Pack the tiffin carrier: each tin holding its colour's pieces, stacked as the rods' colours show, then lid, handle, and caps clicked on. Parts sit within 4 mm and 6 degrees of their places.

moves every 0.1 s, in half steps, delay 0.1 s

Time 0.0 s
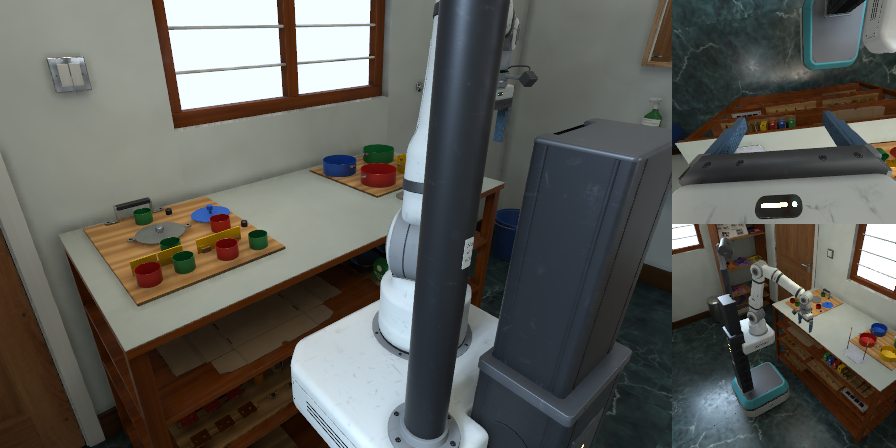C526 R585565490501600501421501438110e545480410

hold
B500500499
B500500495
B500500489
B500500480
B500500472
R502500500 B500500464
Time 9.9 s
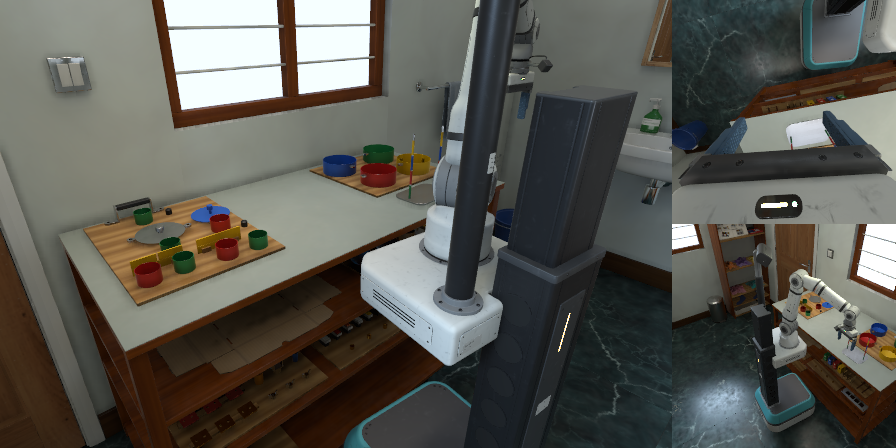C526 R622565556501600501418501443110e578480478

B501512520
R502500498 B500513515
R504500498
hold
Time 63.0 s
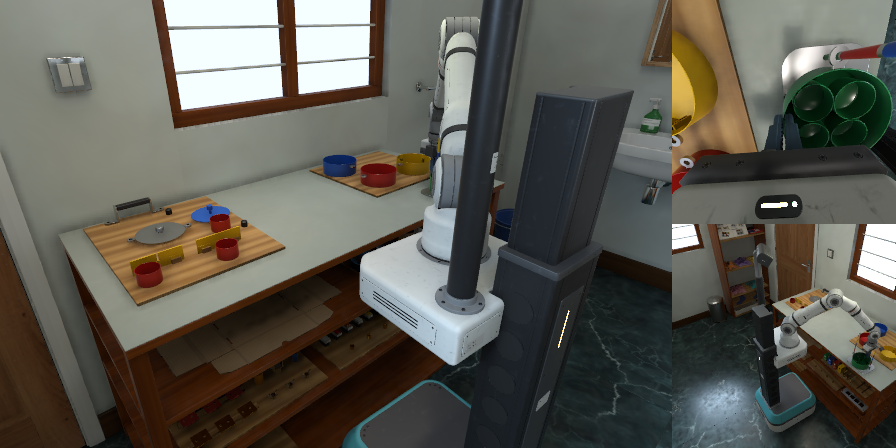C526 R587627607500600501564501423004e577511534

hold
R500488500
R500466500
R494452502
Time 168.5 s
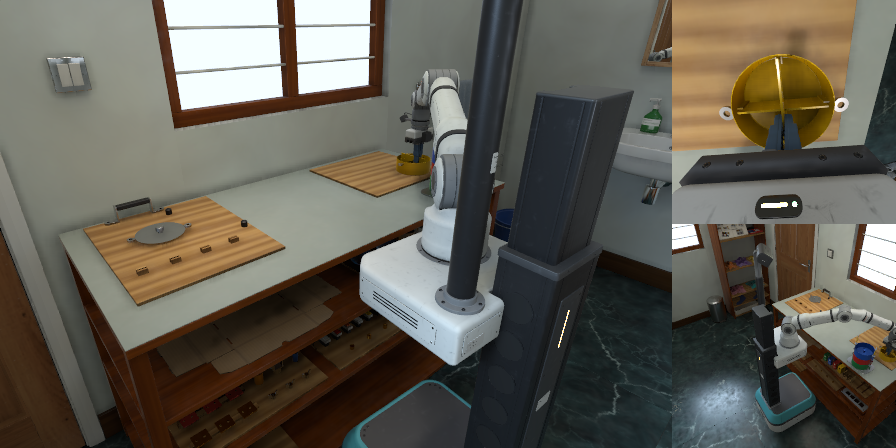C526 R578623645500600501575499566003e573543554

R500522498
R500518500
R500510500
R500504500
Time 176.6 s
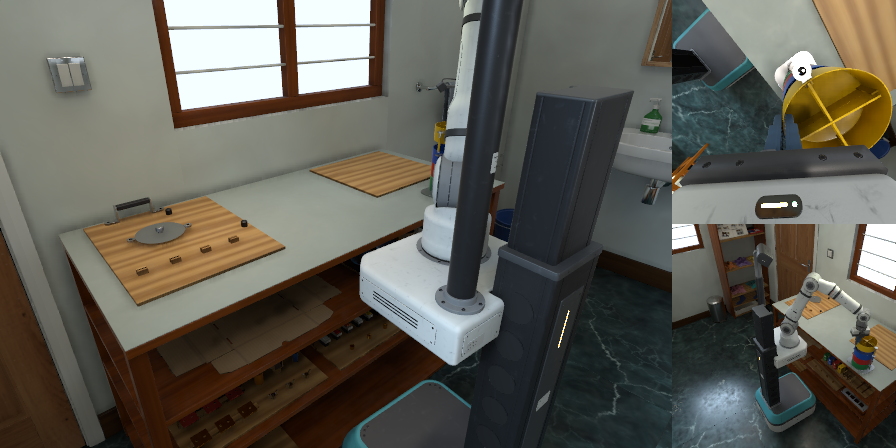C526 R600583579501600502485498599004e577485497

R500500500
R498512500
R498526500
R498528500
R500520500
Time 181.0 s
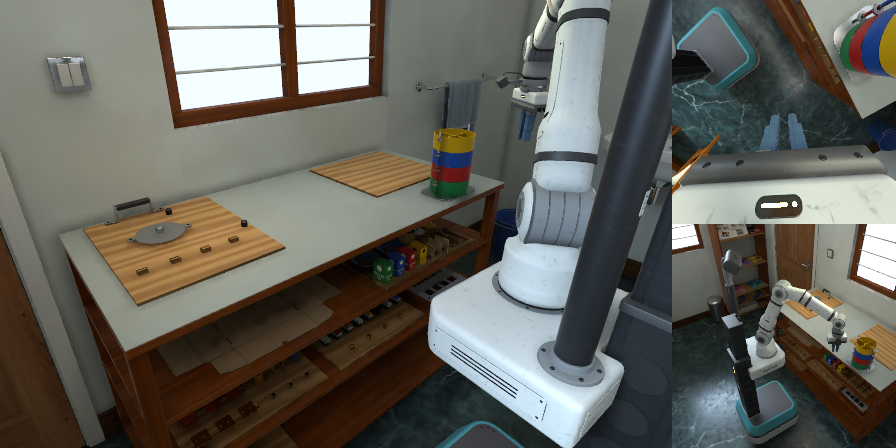C526 R629575539501600502483499599013e606484454

R496500502 B501500552
B501500563
B500500573
B500501581
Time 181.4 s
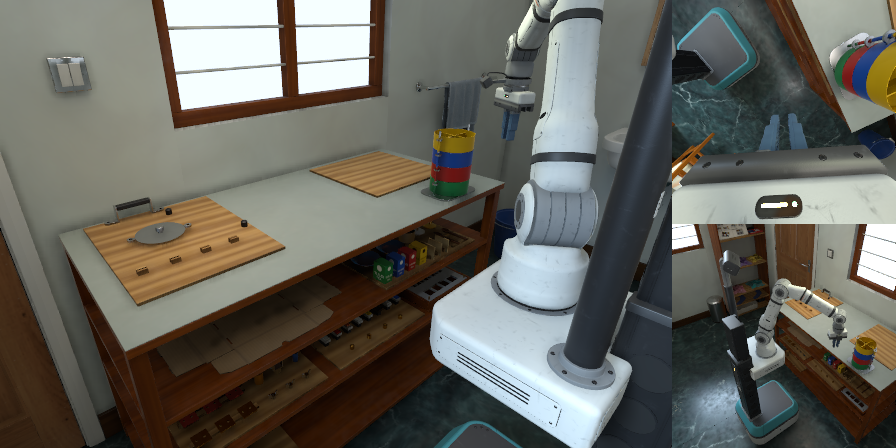C526 R617575541501600502475499597013e602484454

R498500500 B500501590
R498500500 B500502598
B500502606
B500502612
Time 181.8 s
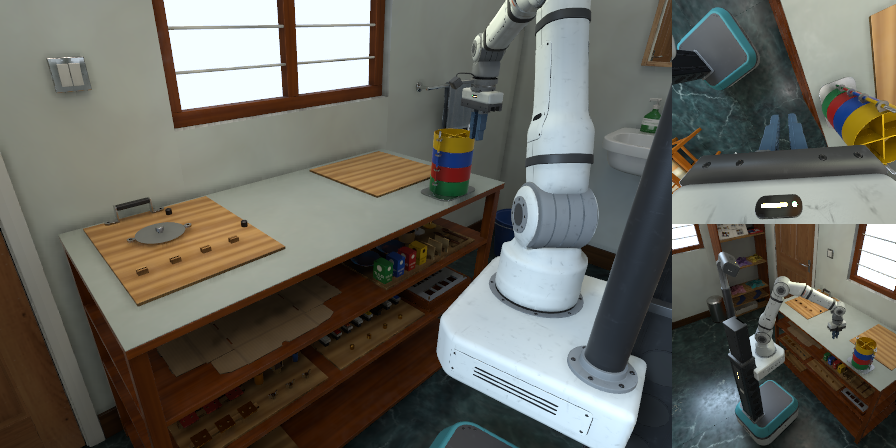C526 R590575540500600502456499590013e592484452

R500500500 B500503616
B500504620
B500505623
B499505623
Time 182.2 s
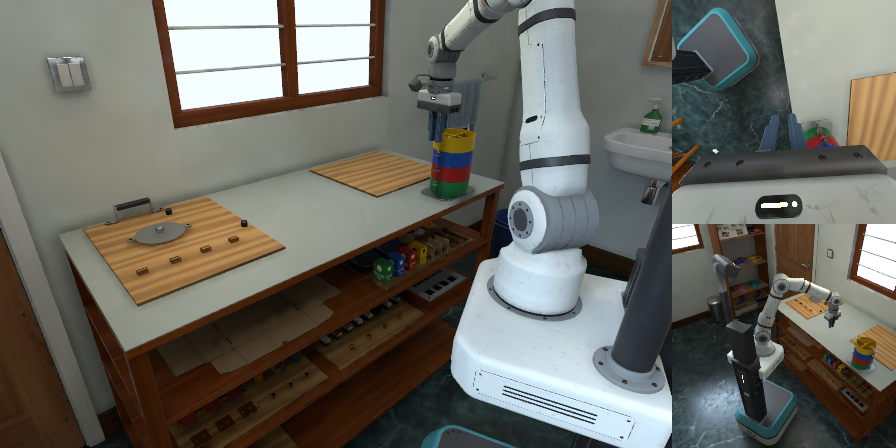C526 R564575535500600502439499579013e584484450

R502500500 B500508621
B501509618
B499506614
B501510607
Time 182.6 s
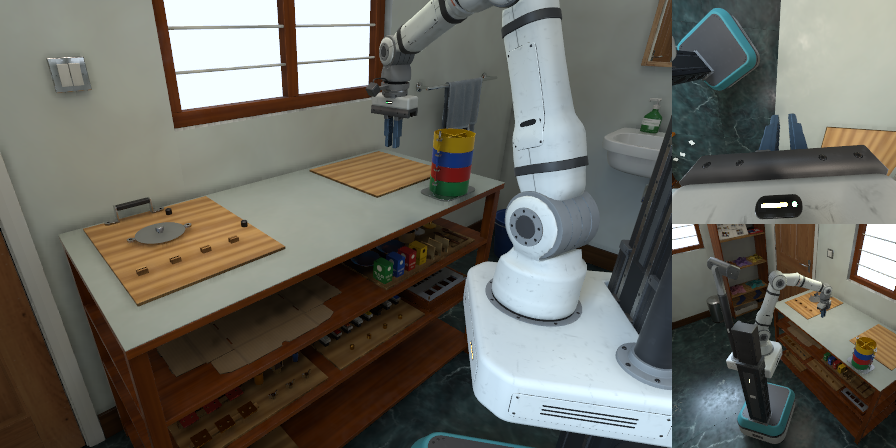C526 R529575519500600502419499558013e573484442

R500500498 B503512595
B500508584
B500510577
B501513564
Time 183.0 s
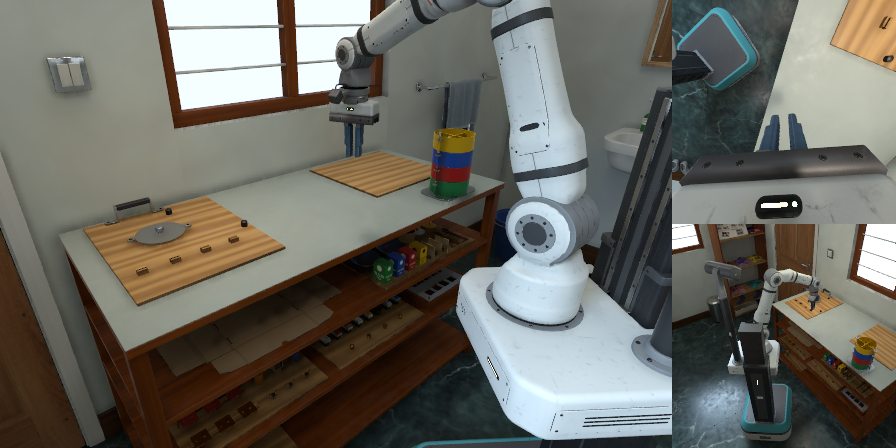C526 R509575502499600502409499541013e567484436

B499511555
R507500511 B498511549
B499513537
B498513529
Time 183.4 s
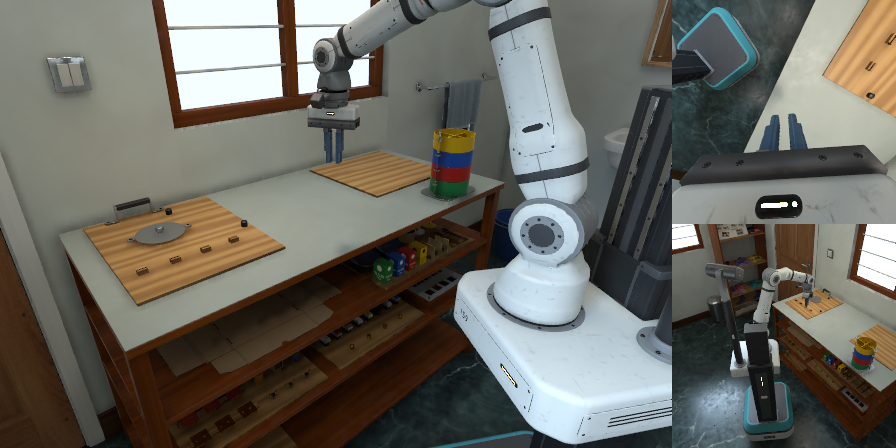C526 R498575490499600501404499529013e563484431

hold
B499514508
R500500500 B502514496
B506514482
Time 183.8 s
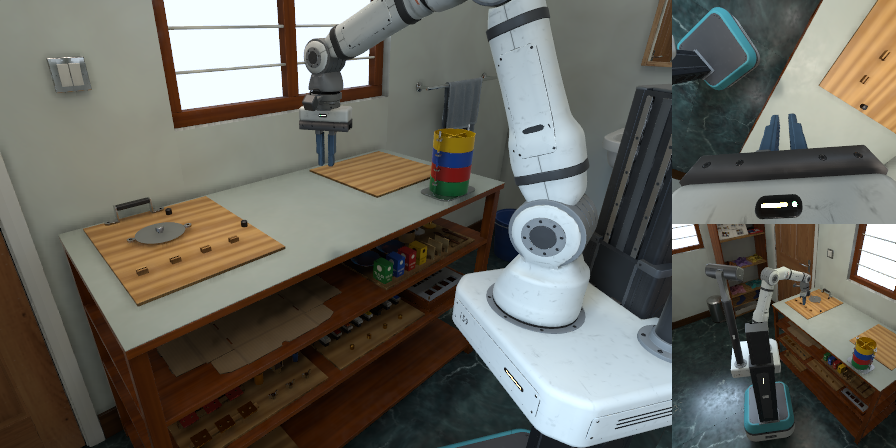C526 R494575484499600501403498525013e562484429

B510513466
R500500500 B513513447
R500500500500502500500 B516512428
R502500502 B519510410
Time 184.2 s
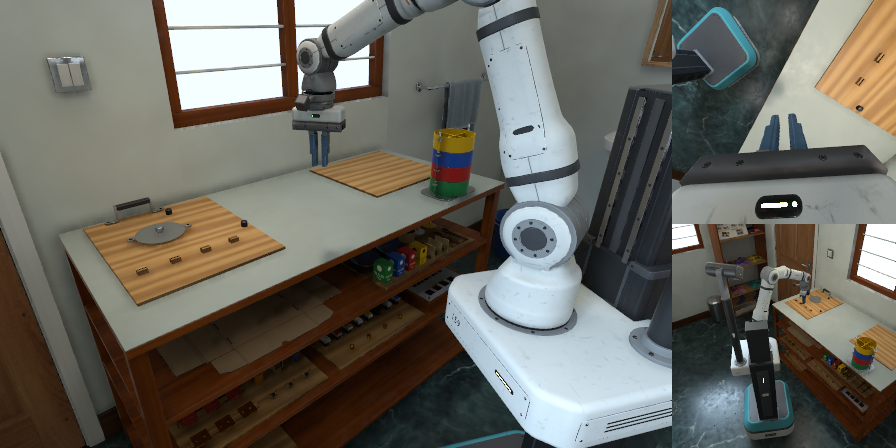C526 R490575485499600501403499526013e558484429

R502500502 B522509395
B525507383
R502500502 B528506374
B530503368
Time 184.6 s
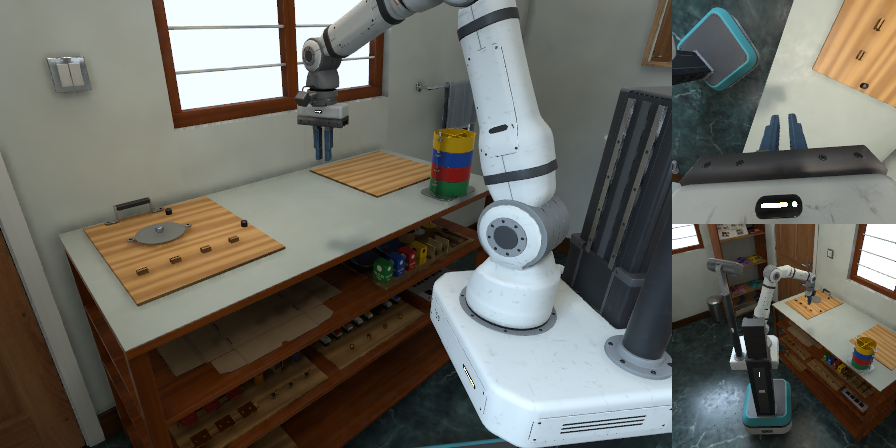C526 R493575498499600501408498540013e552484433

R500502502 B532502362
B534500356
B537496355
B537496358
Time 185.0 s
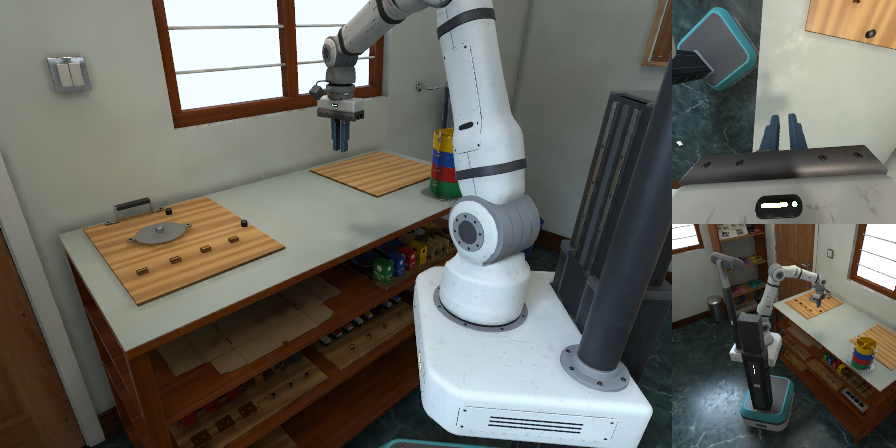C526 R504574518499600502420498560013e546484441

B535496360
B537491368
B536490380
B531495392
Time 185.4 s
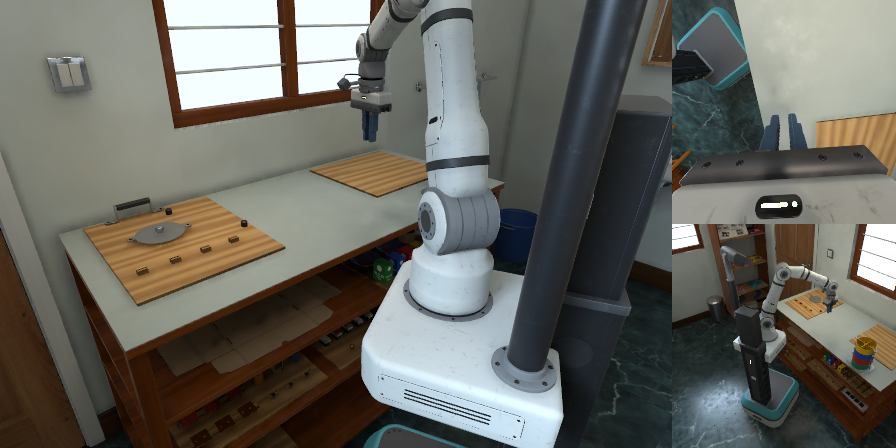C526 R525574539500600502440498580013e543484453

R505488486 B531490402
B531485424
R497512516 B524492442
R497490484 B521491450
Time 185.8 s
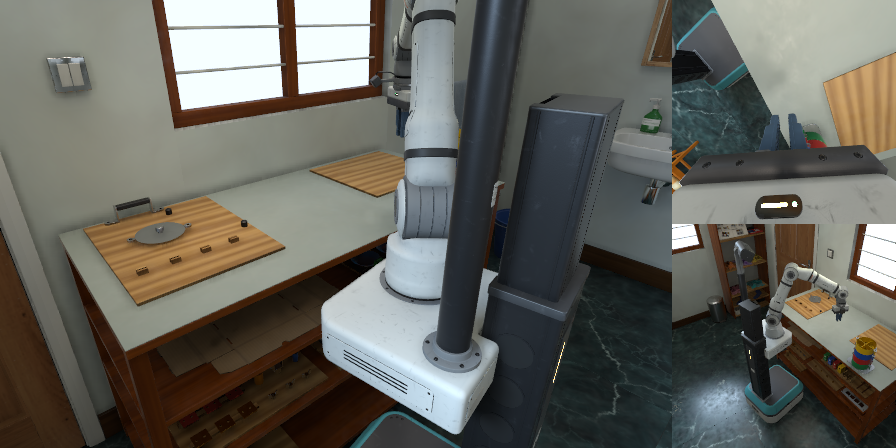C526 R552576554500600500467500595013e544484465

B519486467
R499510514 B514488472
B510488478
B507486486
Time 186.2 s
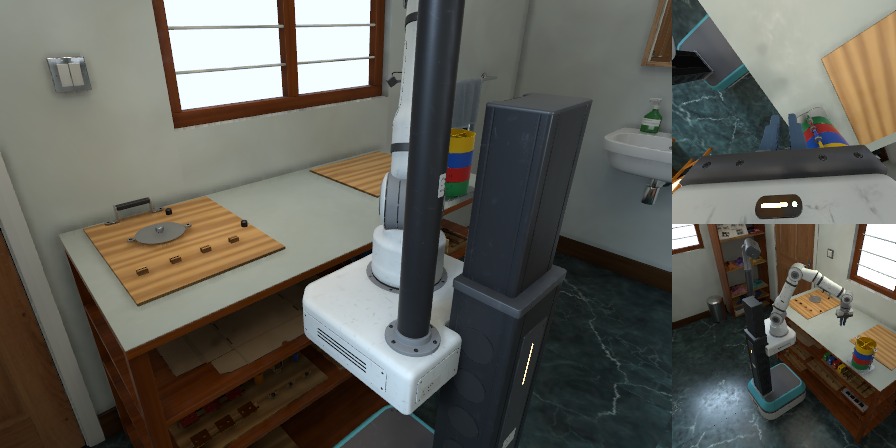C526 R561576557500600501478499598013e543484470

R500506506 B503486491
R498502500
hold
hold
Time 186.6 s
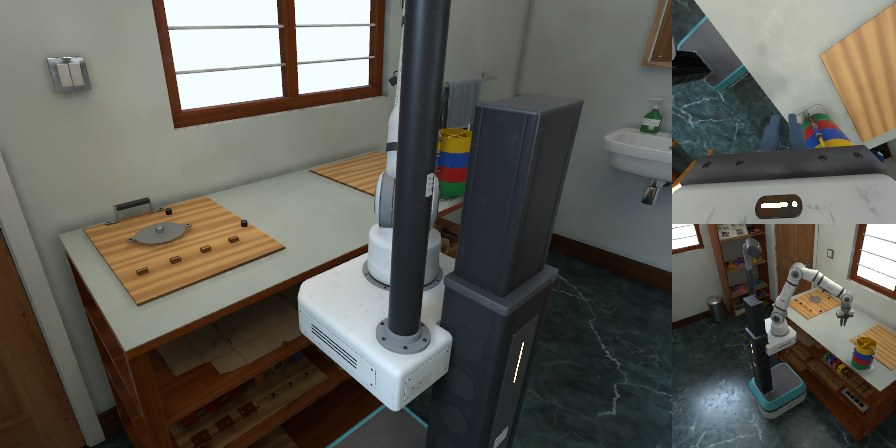C526 R561575557501600502480499598013e542484471

hold
hold
hold
hold
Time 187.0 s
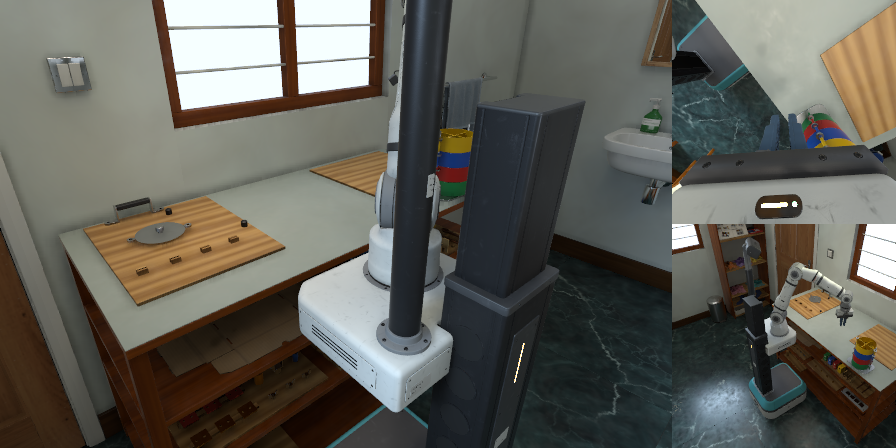C526 R561575557501600502480498598013e542484471

R482496495500494500526 B500500500
R459494489500488500500
R427498483500478500500
R403506479500470500500
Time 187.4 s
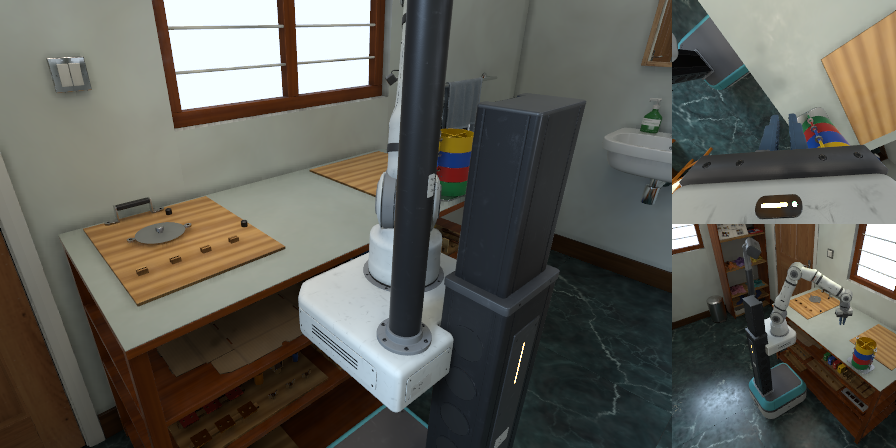C526 R556574555501600502474498597022e540483468

R388516474500466500500
R380520473500464500500
R378522471498462500500
R378524473498462502500
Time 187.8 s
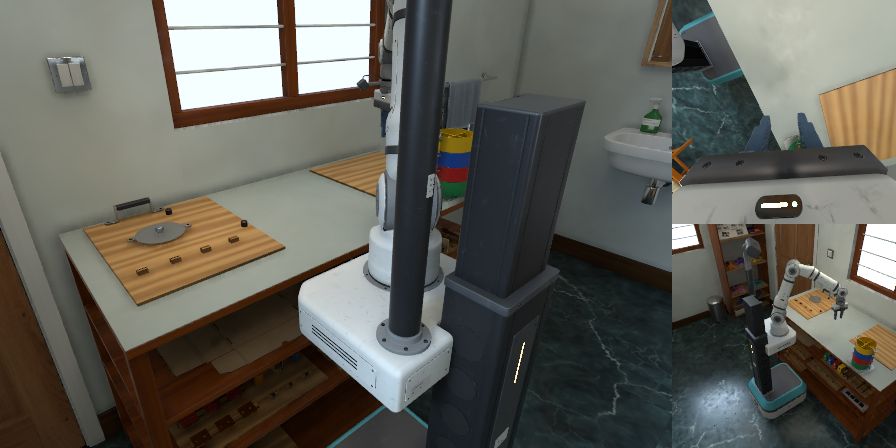C526 R535577551501600502454499589039e534481465

R378526473500462502500
R378528473500462502500
R378528471498462500500
R378528473500462500500
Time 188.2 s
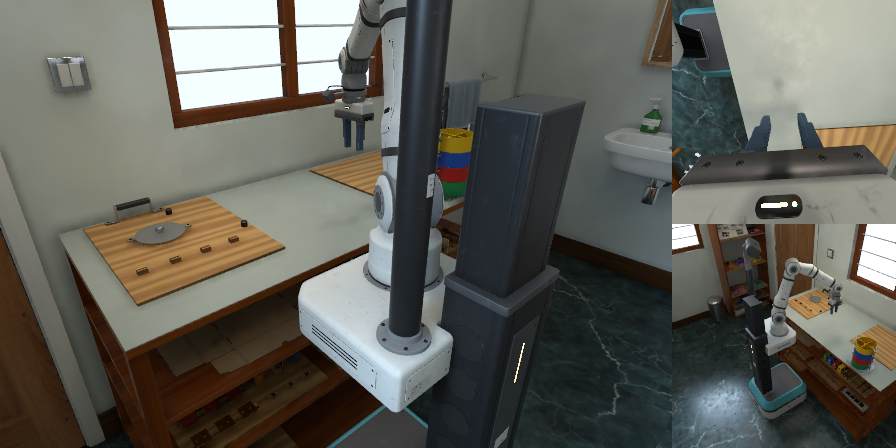C526 R509583545501600501431499572039e528481464

R378530473500462502500
R378530473500462502500
R378530473498462502500
R378532473498464502500
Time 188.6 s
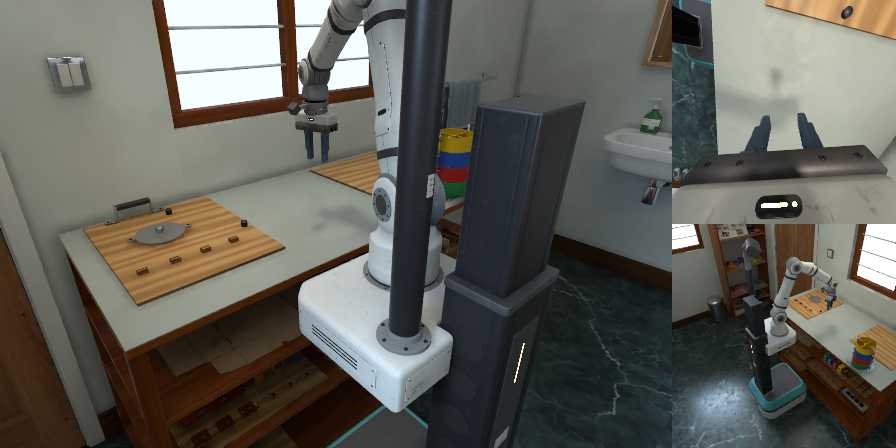C526 R480590538501600501412500547039e516484468

R380534473500464500500
R379532475500462500500
R378532475500462502500
R378534475500462502500
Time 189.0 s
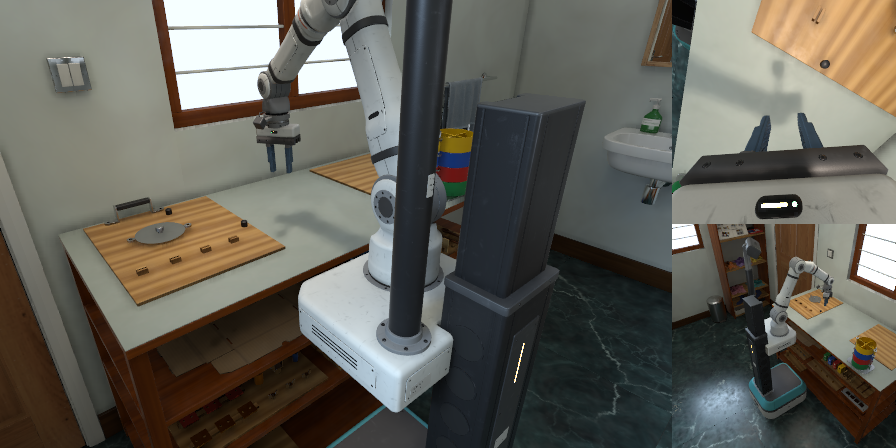C526 R458595532501600501403501525039e506488471

R378536473500462502500
R378536473500464500500
R379536475500464500500
R379536475500462502500
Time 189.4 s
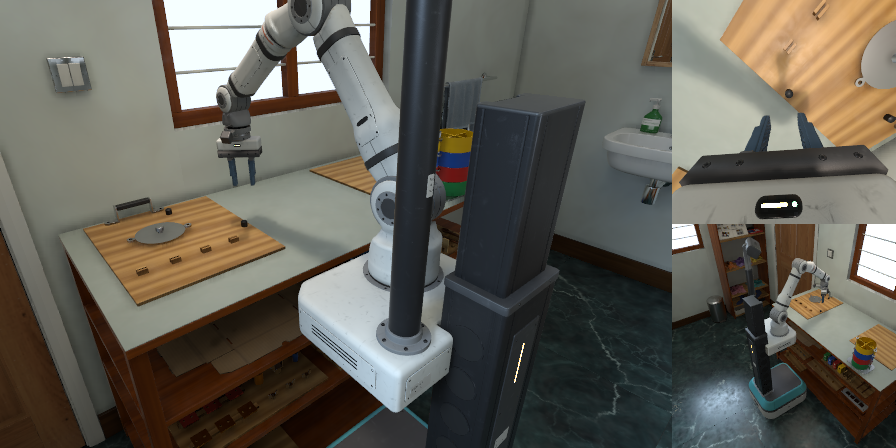C526 R432603526501600501400501498039e491496474

R379538475498462502500
R380538473500464500500
R379540475500464500500
R381542475500464502500
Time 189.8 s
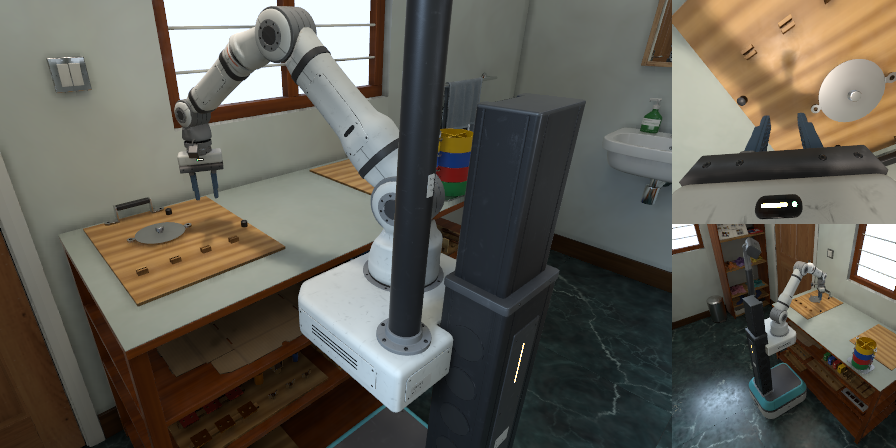C526 R406611521501600501404501471039e474508476

R391542476500466502500
R403540479500470502500
R427536485500478502500
R455530491500486500500
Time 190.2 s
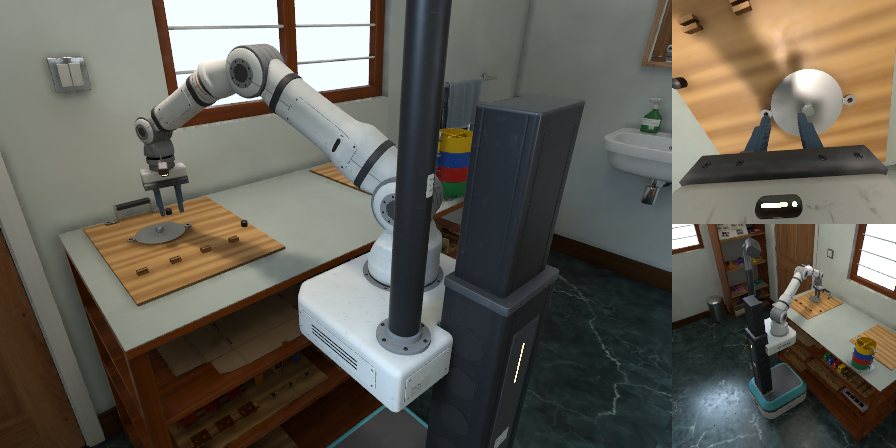C526 R383619515501600501414501448039e459525476

R480516497
R494504500
R502498502500500502500
hold
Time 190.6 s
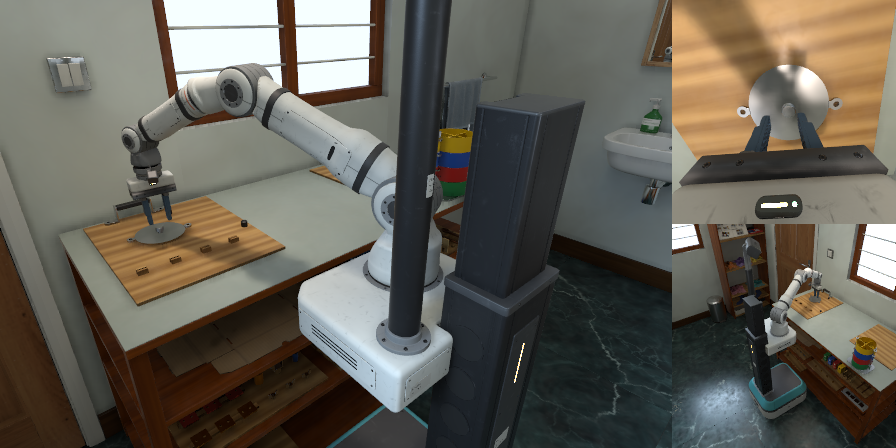C526 R377623514501600501418502443039e454532476

hold
R497488490
R493478479502498502500
R495482484
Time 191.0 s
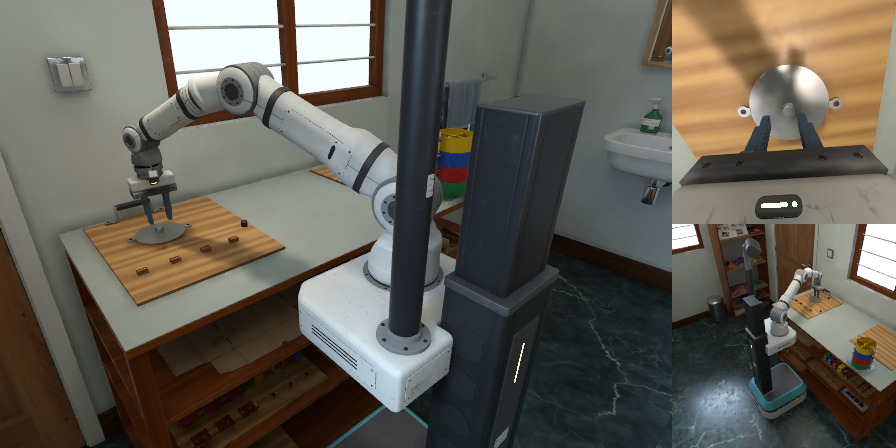C526 R377623513501600501418501443039e454531475

hold
hold
hold
R502518498
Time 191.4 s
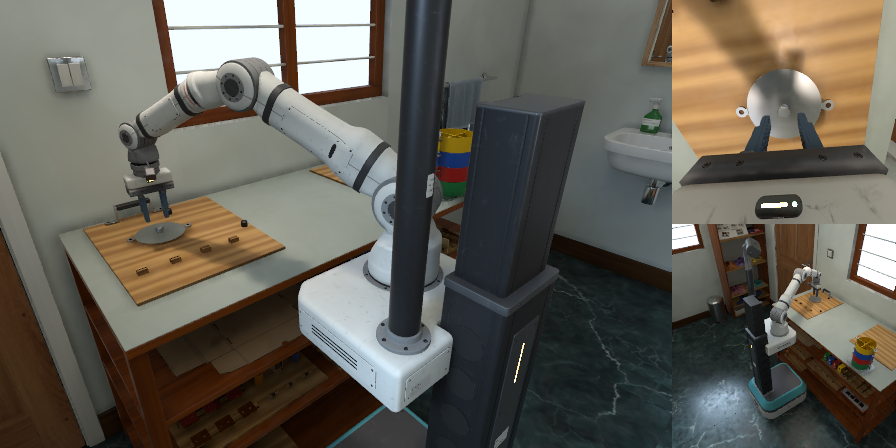C526 R376620511500600502418501442039e455529474

R500538498
R500544498498500500500
R500534498
R502518500
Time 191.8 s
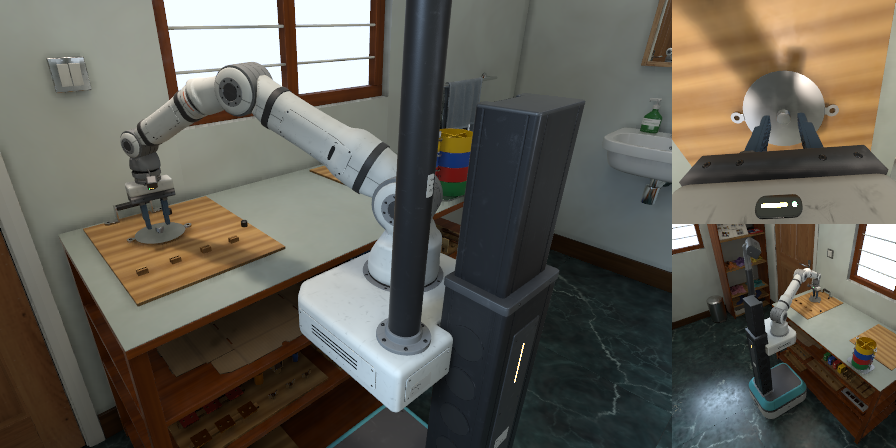C526 R376627511500600501418501442039e454532474

hold
hold
R500500500500500500473
hold
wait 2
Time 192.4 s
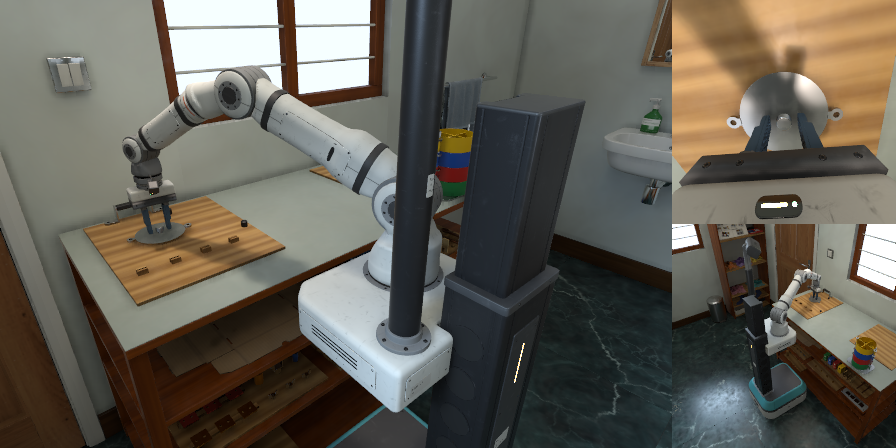C526 R376629511500600501418500442039e453533475

hold
hold
hold
hold
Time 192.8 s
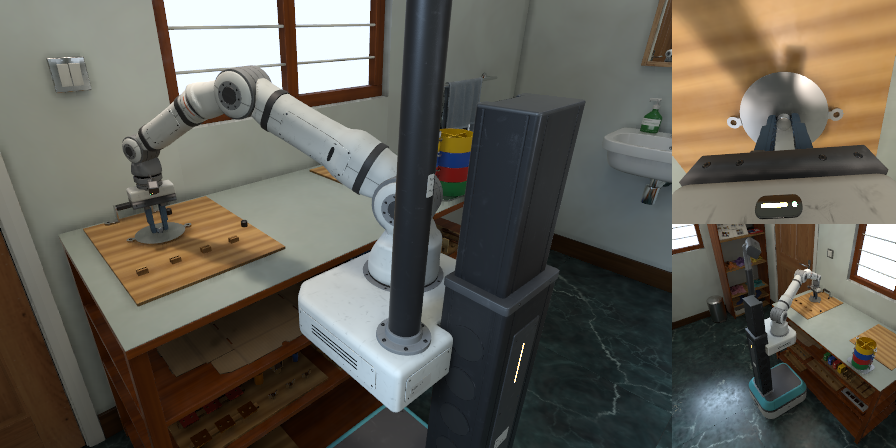C526 R376629511500600501418500442021e453533475

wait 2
R516484505
R533470512
R563454523
R588450533
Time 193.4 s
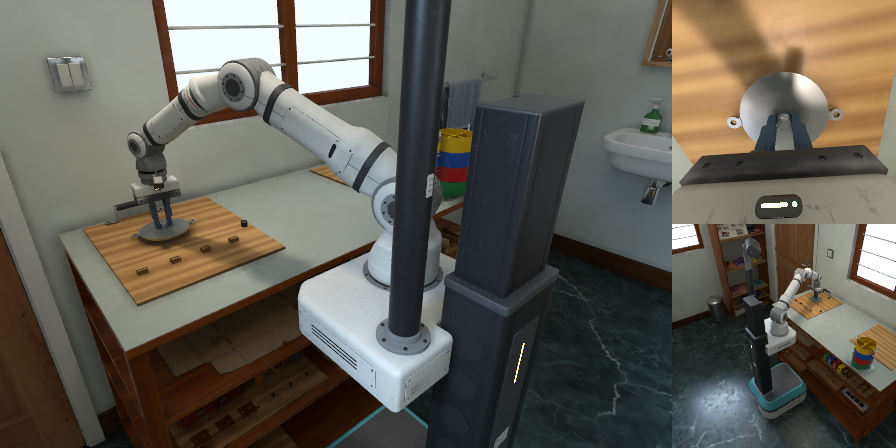C526 R381625513500600501418500442021e455529475

R606448538500498500500
R615450541
R617452543
R619454545
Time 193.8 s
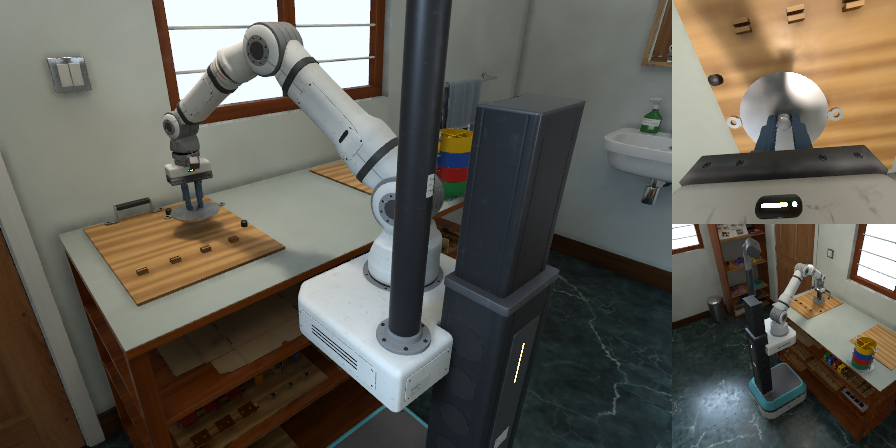C526 R403615521499600501419500442021e469513477

R619456545
R619458543500498500500
R619458543
R621460545
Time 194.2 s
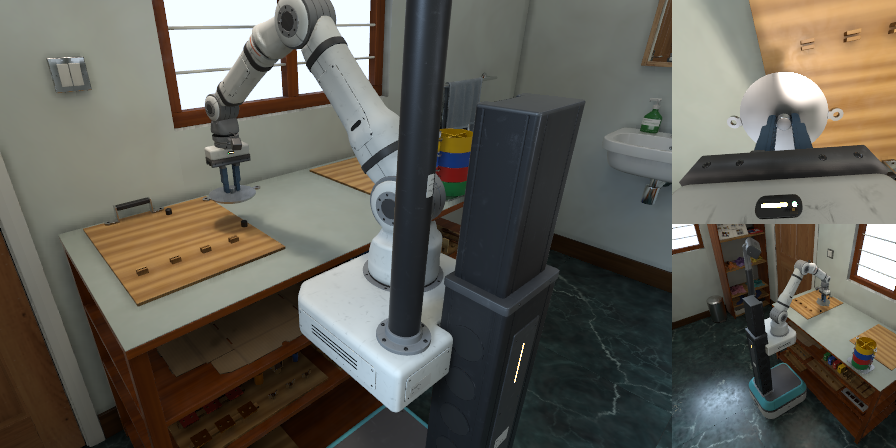C526 R428607531499600501419500441021e486500478

R621460545
R619462545
R619462545500498498500
R619462545
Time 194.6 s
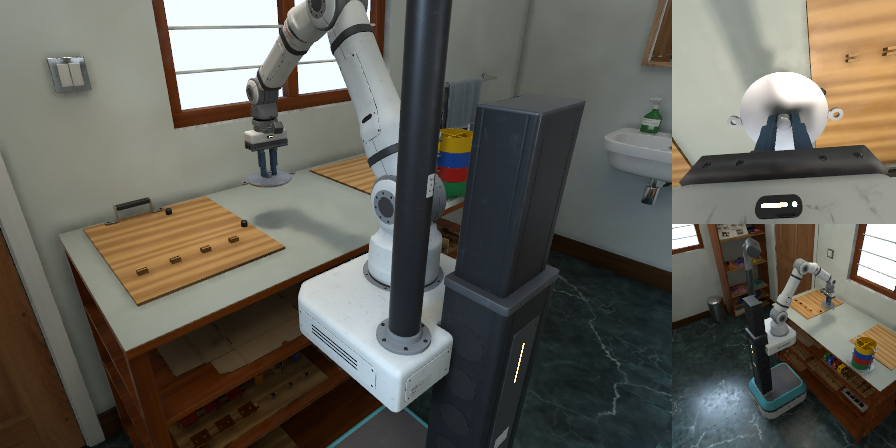C526 R457598541499600501420500440021e505491477

R621462545
R621464545
R621466547500498500500
R621466547
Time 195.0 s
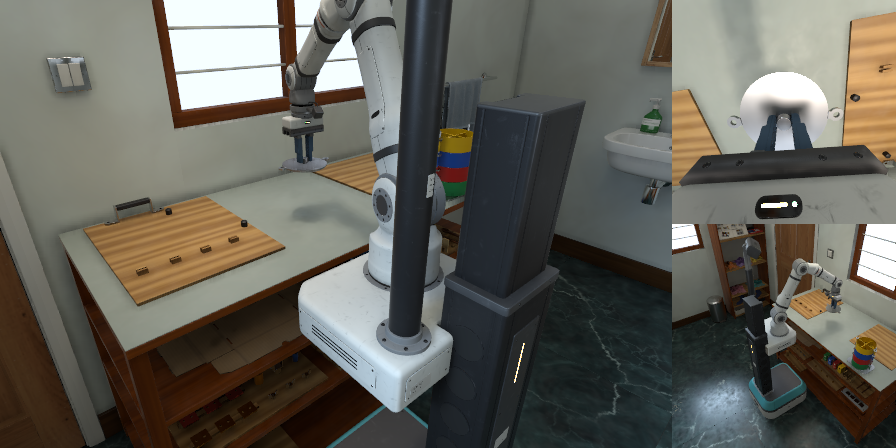C526 R483590551499600501420500440021e517487476

R621466547
R621466547
R621466547500498498500
R621468547
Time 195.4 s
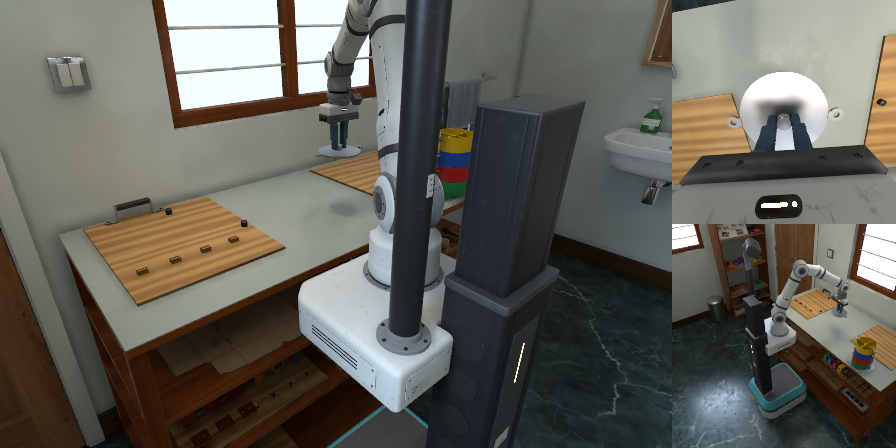C526 R505584559499600501421500439021e524487477

R623468547
R623468549
R623470549
R621472547500498500500
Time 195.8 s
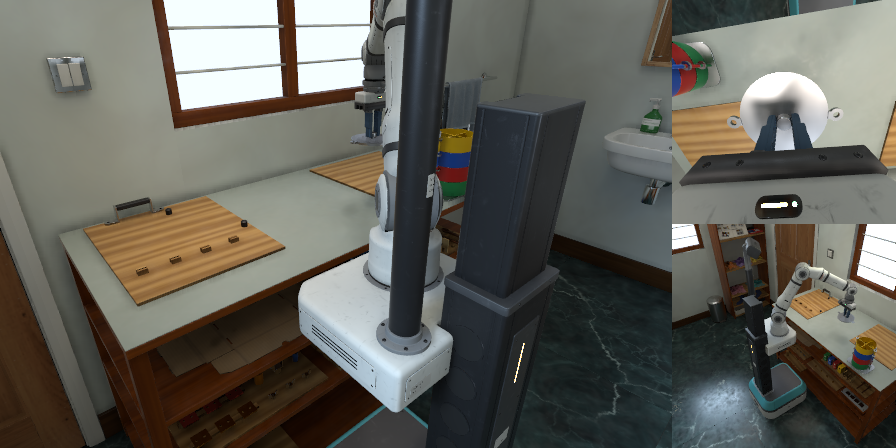C526 R531578569500600501421500439021e532488481

R623472547
R623474547
R623476547
R623478547
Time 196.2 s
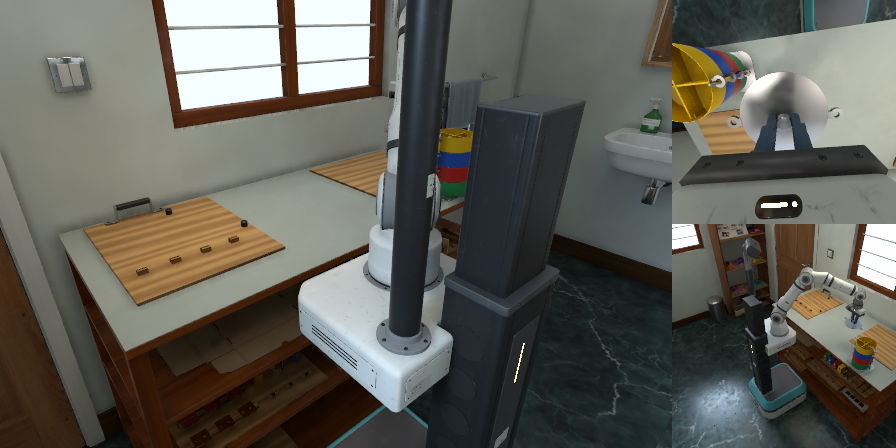C526 R557572579499600500422500438021e542492488

R623480545502498498500
R623484545
R615490543500498500500
R603498540
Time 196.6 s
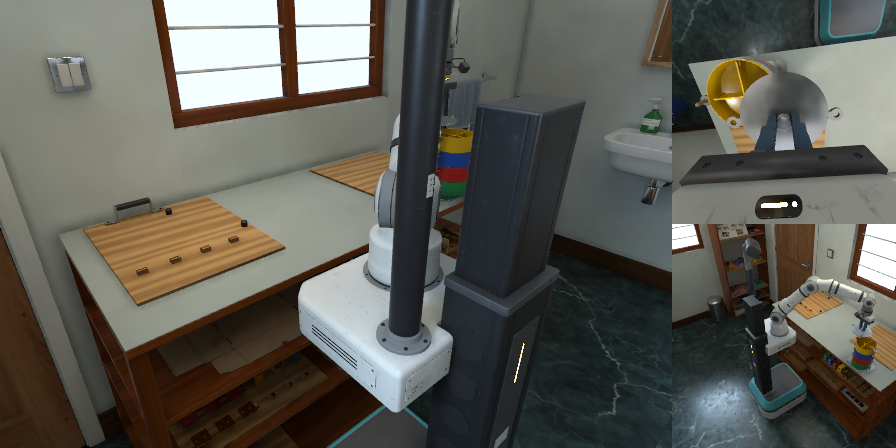C526 R583568589500600501422500437021e553501499

R576508530
R547514517
R522510508
R506504502
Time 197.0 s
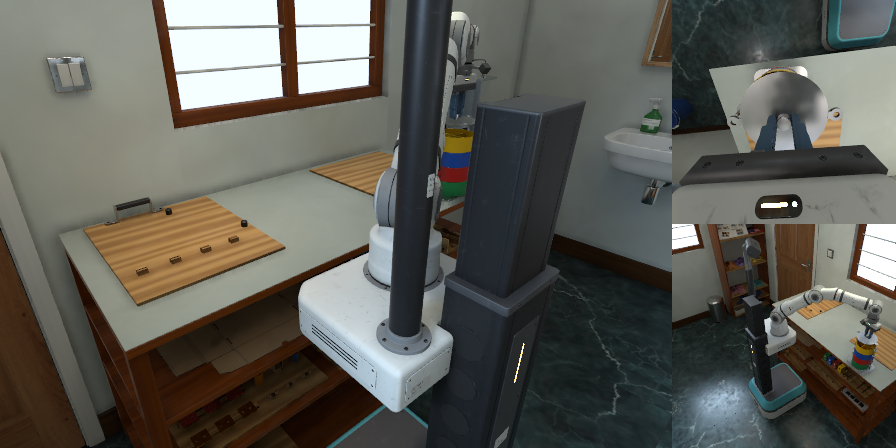C526 R598571594500600500423500437021e563514508

hold
hold
hold
hold
R500510500
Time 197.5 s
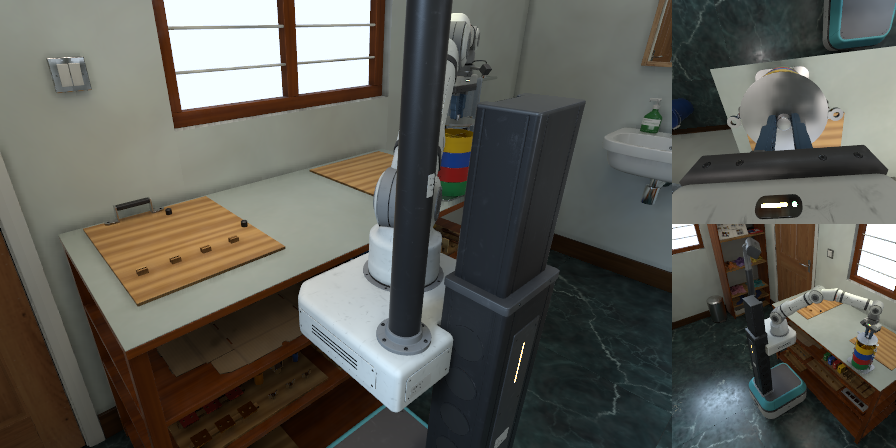C526 R597571594500600501423500437021e563513508

R502520502500500498500
R502524504
R502522504
R500518500
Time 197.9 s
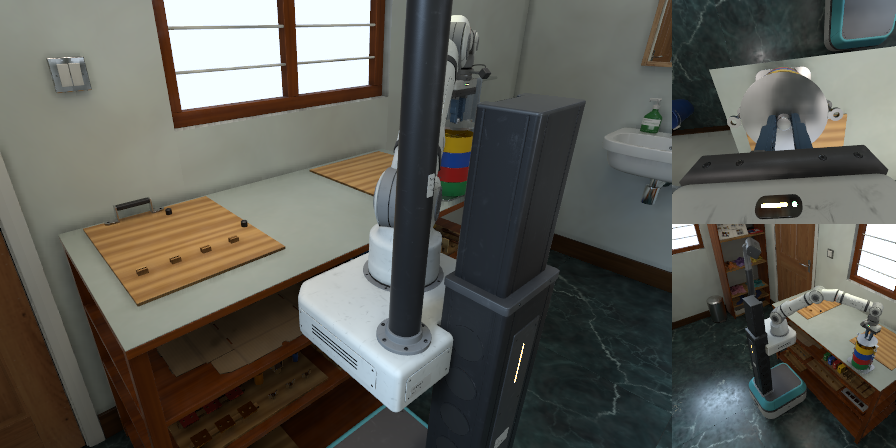C526 R598574595501600501423501437021e563514508

R500514498
R500506500
R500502500
hold
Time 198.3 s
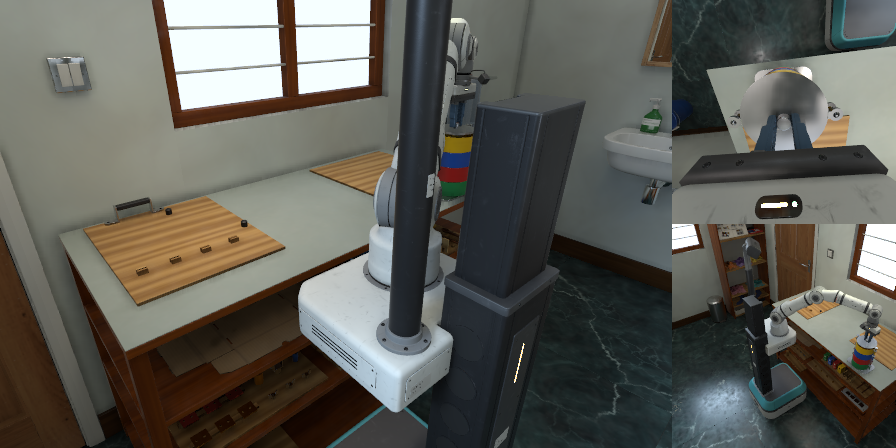C526 R598578595501600501423501437021e563514508

hold
R498502498
R498508498
R498510500500502500500
